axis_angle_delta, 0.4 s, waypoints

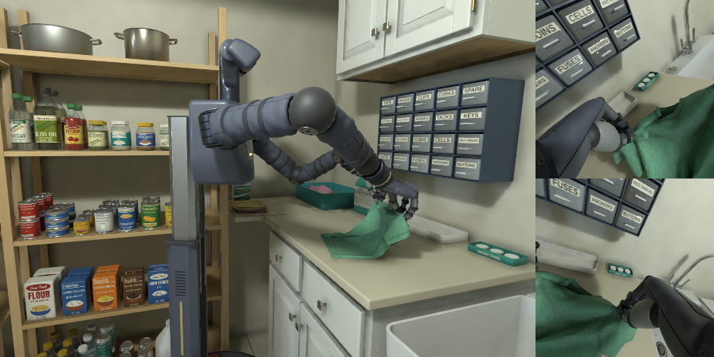R 611 -128 1060, 17 29 -94, 98 5 19, 0, tips 15 42 125, 21 49 125, 2 50 127, -13 47 122, -28 49 109. L 599 84 1058, 20 -18 -96, -98 -6 -19, 0, tips 15 -39 125, 20 -51 126, 5 -50 125, -12 -47 122, -28 -49 109. Base. Camera 288 -1078 1286, -9 99 -13, 100 10 1

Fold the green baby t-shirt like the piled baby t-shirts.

right position: -2.1 0.3 2.8; thumb: 0.2 1.8 -0.6; index: -0.1 -0.8 -0.3; middle: 0.2 -0.7 -0.3; ring: 0.0 0.0 0.0
left position: -1.9 0.7 2.9; thumb: 0.2 -1.9 -0.7; index: -0.1 1.1 -0.4; middle: 0.0 0.4 -0.2; ring: 0.0 0.0 0.0; little: 0.0 0.0 0.0
base: 0.0 0.0 0.0
